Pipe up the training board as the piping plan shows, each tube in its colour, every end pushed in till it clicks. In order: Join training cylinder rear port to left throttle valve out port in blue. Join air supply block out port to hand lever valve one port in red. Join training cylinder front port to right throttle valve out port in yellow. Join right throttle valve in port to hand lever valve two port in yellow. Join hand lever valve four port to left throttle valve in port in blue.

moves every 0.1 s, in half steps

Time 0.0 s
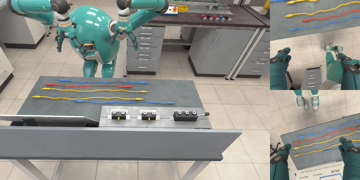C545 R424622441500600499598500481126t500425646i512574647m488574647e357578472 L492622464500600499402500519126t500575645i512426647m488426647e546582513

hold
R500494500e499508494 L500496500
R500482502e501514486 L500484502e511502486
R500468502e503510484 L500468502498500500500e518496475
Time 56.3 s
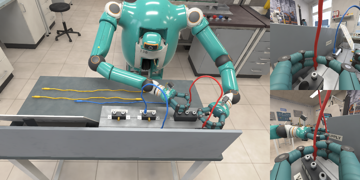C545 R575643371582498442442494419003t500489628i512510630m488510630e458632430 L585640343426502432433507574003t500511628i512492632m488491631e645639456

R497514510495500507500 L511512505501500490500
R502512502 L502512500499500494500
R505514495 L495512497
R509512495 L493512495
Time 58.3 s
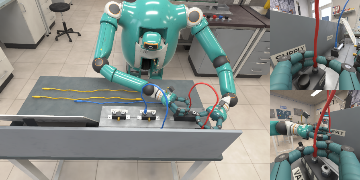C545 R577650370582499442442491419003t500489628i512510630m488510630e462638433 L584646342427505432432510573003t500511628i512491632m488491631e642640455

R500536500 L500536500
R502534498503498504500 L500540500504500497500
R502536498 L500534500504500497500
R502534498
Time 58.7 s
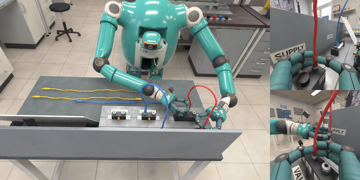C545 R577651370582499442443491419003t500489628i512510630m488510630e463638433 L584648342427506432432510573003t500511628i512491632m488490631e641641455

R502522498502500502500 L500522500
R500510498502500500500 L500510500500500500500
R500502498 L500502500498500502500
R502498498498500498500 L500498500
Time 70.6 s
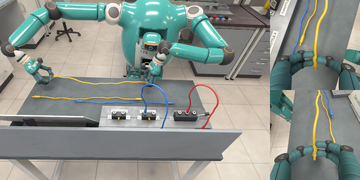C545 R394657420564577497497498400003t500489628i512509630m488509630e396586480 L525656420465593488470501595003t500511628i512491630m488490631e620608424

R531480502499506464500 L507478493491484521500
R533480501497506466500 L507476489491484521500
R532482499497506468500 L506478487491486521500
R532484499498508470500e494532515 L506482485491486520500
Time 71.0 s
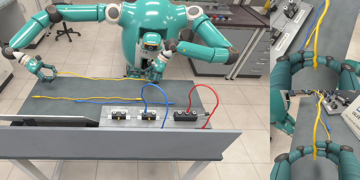C545 R401651420581558493492498400003t500489628i512509630m488509630e396590480 L526650418452585477459502591003t500511628i512491630m488490631e629611428

R534486497496510470500e493544533 L503482481489484520500
R536486499496510470500e493548537 L501482478489484520500
R542484496496512470500e494548543 L500482472487482520500
R548484493494514471500e495548551 L495482466483480523500e512524516
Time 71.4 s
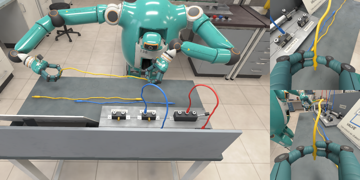C545 R410647419591538484484498401003t500489628i512509630m488509630e394600488 L526646412444574463447502585003t500511628i512491630m488490631e634615432

R555488492494516473500e498550555 L488484461483480523500
R561484487492518475500e503548560 L481482454481482523500
R564490485493520477500e507550560 L473488449481480523500
R570488482493522481500e508548557 L466486446479480521500
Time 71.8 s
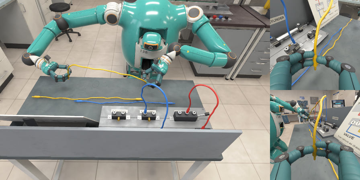C545 R424644416594519471471497404003t500489628i512509630m488509630e394611500 L522642402439557445435503576003t500511628i512491630m488490631e632623435

R576494479493522483500e514554555 L462492445479480521500
R577494477494524485500e522566551 L457494441477480520500
R577496473494526489500e529574544 L455494438477478520500
R578498469493528491500e537582535 L454496436477478520500
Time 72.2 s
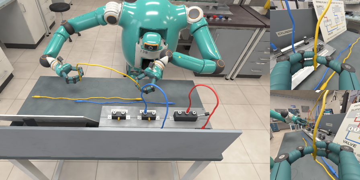C545 R441643411588508454454498411003t500489628i512509630m488509630e399625511 L514639388441538428423503564003t500511628i512491630m488490631e621635436

R579500462493528493500e546588526 L456498434474480518500
R581500456495530495500e553586515 L456498432472480516500e424566531
R578502450495532495500 L460502433474480516500e415570542
R579504446495532497500 L462504431474480514500e410564547
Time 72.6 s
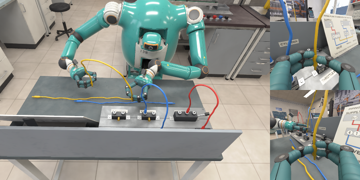C545 R458642401576501435435497424003t500489628i512509630m488509631e409642514 L505639373450516415414503551003t500511628i512491630m488490631e605648441

R577506443498528498500 L466504430475482512500e408552546
R576506437498524498500 L471504427481486509500e409536541
R571508429498518500500 L479506424485490506500e415518530
R568510422500512500500 L483506422490492503500e422502517
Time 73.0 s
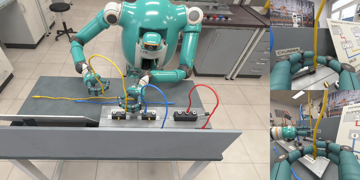C545 R473643387562498422422497438003t500489628i512509630m488509631e410645503 L499639357459500409409504541003t500511628i512491630m488490631e585655449

R562512422 L487508425494496503500e430490506
R553510430500502502500 L490506433e449480493
R538508444 L495504448e467476484
R525506462 L499502464e478482489
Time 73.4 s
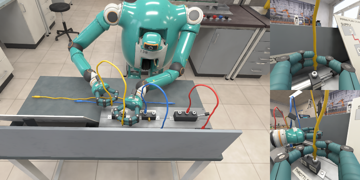C545 R485644371560497420420497440003t500489628i512509630m488509631e412645484 L497641343461497408408504539003t500511628i512491630m488490631e574652448

R515502478 L499500480e485490496
hold
hold
L500500500
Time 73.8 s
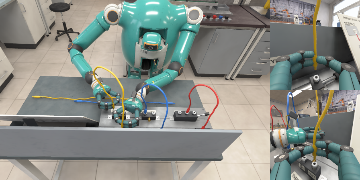C545 R487645369560498420420497440003t500489628i512509630m488509631e413644480 L496641340461497408408504539003t500511628i512491630m488490631e572651448

hold
hold
hold
hold
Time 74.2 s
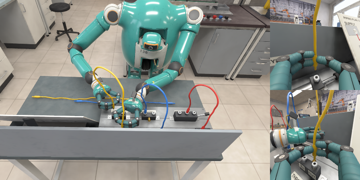C545 R487645369560498420420497440003t500489628i512509630m488509631e413644480 L496641340461497408408504539003t500511628i512491630m488490631e572651448

hold
R498504502501500504500 L499506506501500496500
R495508507503500506500 L500514512503500493500
R495506507503500508500 L500516512503500492500
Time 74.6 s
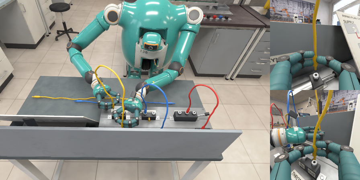C545 R486645369560500420420496440003t500489628i512509630m488509631e411642480 L496643341461499408408506539003t500511628i512491630m488490631e572651448

R499508504503500508500 L499516508503500492500
R502510498 L498514500
R505512493 L497512492
R507512493 L495510491
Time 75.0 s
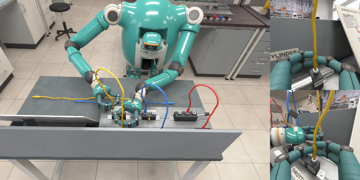C545 R486647369560503420420494440003t500489628i512509630m488509631e410639479 L496646342461502408408508539003t500511628i512491630m488490631e572651448

R507510493 L495510493
R505508493 L497508494
R505508495 L497506494
R503506495 L497504494
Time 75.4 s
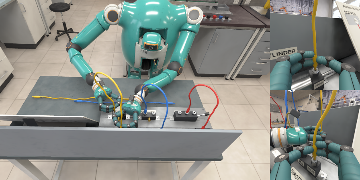C545 R488649368560503420420494440003t500489628i512509630m488509631e412641478 L495647340461502408408508539003t500511628i512491630m488490631e570650448

R501504496 L497504496
R500506500 L500508500
R498508502 L502510502
hold
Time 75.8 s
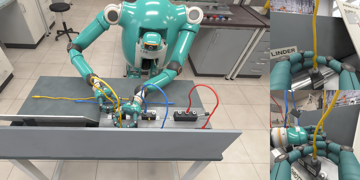C545 R488650368560503420420494440003t500489628i512509630m488509631e413643478 L495648340460502408409509540003t500511628i512491631m488490631e570650448

R498504500
hold
hold
hold
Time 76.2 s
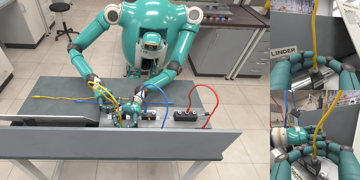C545 R488651368560503420420494440003t500489628i512509630m488509631e413643478 L495649340460502408409508540003t500511628i512491631m488490631e570650448

R500514500 L500514500
R500524500 L500522500502500500500
R498528500502500502500 L500528498
R500530500505500503500 L500530498504498499500
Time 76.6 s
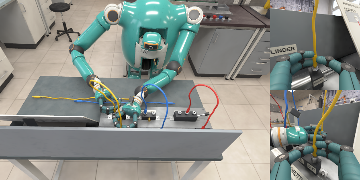C545 R488652368560502420420493440003t500489628i512509630m488509631e415645479 L495650340460502408409508540003t500511628i512491631m488490631e569650449

R500536500 L502536498506498497500
R500534498504500501500 L501540496
L501540496
hold
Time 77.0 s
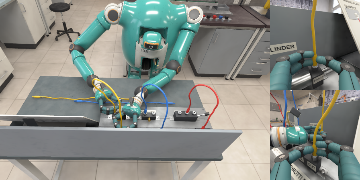C545 R488654368560504420420493440003t500489628i512509630m488510631e415645479 L495652341460503408409509540004t500510628i512490631m488489631e568650449

R498522498502500500500 L501520496i500517490m500518489
R498510498 L501508496502500500500
R500502498500500498500 L501502496498500500500e508506499
R500496498 L499496496e504500499
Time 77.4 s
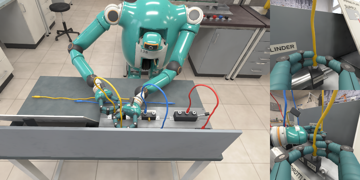C545 R488653368560504420420493440003t500489628i512509630m488509631e414644478 L495652341460503408409508540003t500510628i512490631m488490631e570651449

L499496496498498500500e500498500
Le498496502
R500504500 L500504498500500500500
R500510500500500500500m500484490 L500510498i500516490
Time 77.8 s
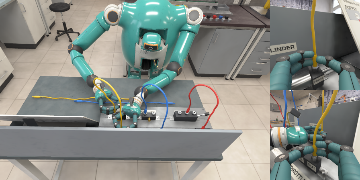C545 R488653368560503420420493440003t500489628i512509630m488510631e414645479 L495651340461503408409509539003t500510628i512490631m488490631e570651449

R500508498t500512492i500490494m500490493 L500506498t500489492i500511493m500512493
R500502498t500501498i500501498m500500497 L500502498t500500498i500500497m500501497
Rt500493501i500508500m500508499 Lt500508501i500493500m500493499
Rt500492502i500509500m500509500 Lt500509502i500491500m500492500
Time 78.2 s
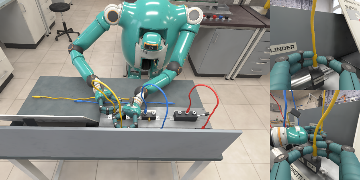C545 R488653368560503420420493440007t500487628i512511630m488512630e414645479 L495651340460503408409509540007t500513628i512488630m488488630e570651449

R498502500t500492502i500509501m500509501 L500500500t500509503i500491501m500492501
Ri500504501m500504501 Lt500504501i500496501m500496501
Rt500499500m500501500 Lt500501500i500499500m500499500
Lt500499499
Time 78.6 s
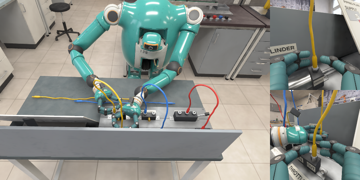C545 R488653368560503420420493440022t500479630i512519631m488519631e414644479 L495651340461503408409509540022t500520630i512481631m488481631e570651448

Rm500499500 Li500501500
L500506500
R502506502 L500508502
L500508502
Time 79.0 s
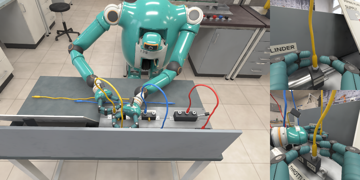C545 R488653368560503420420493440021t500480630i512519631m488518631e414645479 L495651340461503408409509540021t500519629i512482631m488482631e570651449

R500506500
hold
hold
R495500507 L505500507
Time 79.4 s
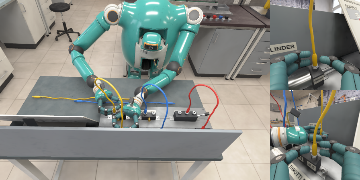C545 R488654368560503420420493440021t500480630i512519631m488518631e415645479 L495652340461503408409509540021t500519629i512482631m488482631e570651449

R492498513500498500500 L509498521
R486494518502496502500 L518496540504506499500
R484488518505494503500 L524492557506510499500e574528510
R484482518507492505500 L531486572508516497500e600522504
